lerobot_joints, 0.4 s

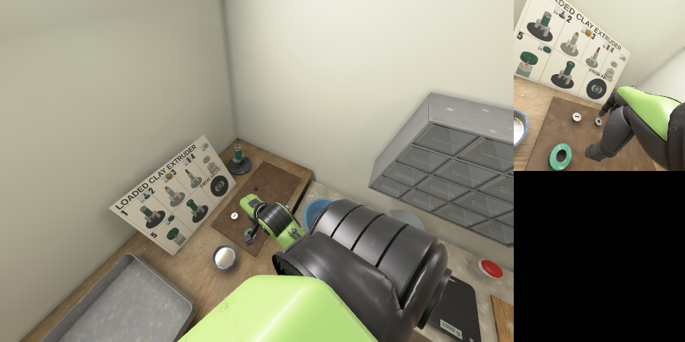R joints -25 10 142 -74 11, 341 -192 145, 9 -3 -100, 99 -7 10, 41, tips 15 8 125, 15 85 126, 6 44 74, -10 40 66. Torso joints 866. Base. Head -38 52. Camera 108 -47 755, 49 -38 -78, -62 -79 0
{"j1.pos": -25.5, "j2.pos": 10.0, "j3.pos": 141.6, "j4.pos": -74.1, "j5.pos": 11.4, "grip.pos": 43, "thumb_x.pos": 14.9, "thumb_y.pos": 8.1, "thumb_z.pos": 124.5, "index_x.pos": 15.4, "index_y.pos": 84.8, "index_z.pos": 125.7, "middle_x.pos": 6.2, "middle_y.pos": 43.6, "middle_z.pos": 74.0, "ring_x.pos": -10.2, "ring_y.pos": 40.2, "ring_z.pos": 66.2, "t1.pos": 865.7, "forward.pos": 0.0, "left.pos": 0.0, "turn_left.pos": 0.0, "pan.pos": -38.2, "tilt.pos": 51.6}

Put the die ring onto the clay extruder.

{"j1.pos": -30.7, "j2.pos": 4.9, "j3.pos": 133.9, "j4.pos": -66.3, "j5.pos": 7.2, "grip.pos": 43, "thumb_x.pos": 14.9, "thumb_y.pos": 8.0, "thumb_z.pos": 124.5, "index_x.pos": 15.4, "index_y.pos": 85.0, "index_z.pos": 125.7, "middle_x.pos": 6.8, "middle_y.pos": 43.6, "middle_z.pos": 74.2, "ring_x.pos": -10.2, "ring_y.pos": 40.2, "ring_z.pos": 66.7, "t1.pos": 865.7, "forward.pos": -0.1, "left.pos": 0.0, "turn_left.pos": 0.0, "pan.pos": -38.1, "tilt.pos": 51.6}
